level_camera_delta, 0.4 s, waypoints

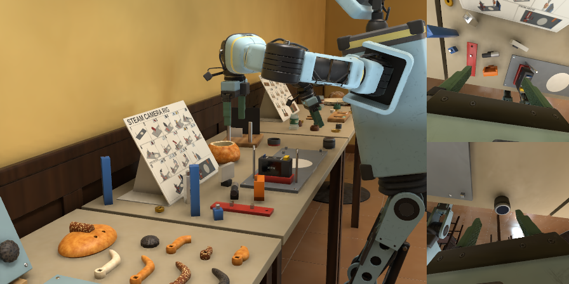R 457 406 2131, 41 91 -4, -3 6 100, 75. L 63 274 1530, 0 100 0, 40 0 92, 110. Base. Camera 1376, 0 22 97, 100 2 0

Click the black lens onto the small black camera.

R550522508502528460500 L500500500 B500500500
